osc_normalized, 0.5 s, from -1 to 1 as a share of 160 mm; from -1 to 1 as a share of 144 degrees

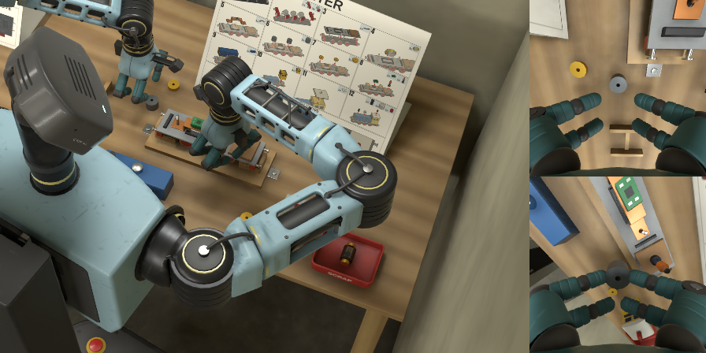R 392 -73 99, -1 0 -100, 94 -35 -1, 20, tips 19 -18 109, 19 18 109, -19 11 106, -19 -11 106. L 469 174 46, 0 1 -100, -98 -17 -1, 35, tips 19 26 110, 19 -26 110, -19 -26 110, -19 26 110. Base. Camera -388 -540 1459, 48 24 -84, 52 -85 6

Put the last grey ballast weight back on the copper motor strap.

[0.264, 0.113, 0.008, -0.001, 0.000, 0.136, 0.92, 0.000, 0.000, 0.000, 0.000, 0.000, 0.000, 0.000, 0.000, 0.000, 0.000, 0.000, 0.000, 0.000, 0.000, 0.000, 0.000, 0.000, 0.000, 0.36, 0.000, 0.000, 0.000, 0.000, 0.000, 0.000, 0.000, 0.000, 0.000, 0.000, 0.000, 0.000, 0.000, 0.000, 0.000]
